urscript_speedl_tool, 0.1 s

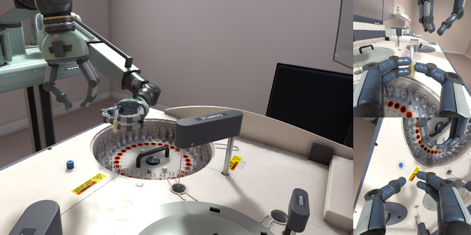R -201 226 574, 18 98 -6, 98 -17 7, 21, tips 0 -21 144, 12 16 146, -12 17 146. L -129 297 627, -26 0 -96, -96 0 26, 4, tips 0 12 130, 12 -9 131, -12 -9 131. Camera 388, 3 40 92, 100 -8 0

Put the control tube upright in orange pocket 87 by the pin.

speedl(in_tool([0.039, 0.055, -0.017, 0.00, 0.00, 0.00]), a=5) # right
rq_move(209) # right
set_thumb([0.000, -0.043, 0.022]) # right
set_index([0.000, 0.033, 0.014]) # right
set_middle([0.000, 0.036, 0.014]) # right
speedl(in_tool([0.000, 0.000, 0.000, 0.00, 0.00, 0.00]), a=5) # left
rq_move(255) # left
set_thumb([0.000, 0.000, 0.000]) # left
set_index([0.000, 0.000, 0.000]) # left
set_middle([0.000, 0.000, 0.000]) # left
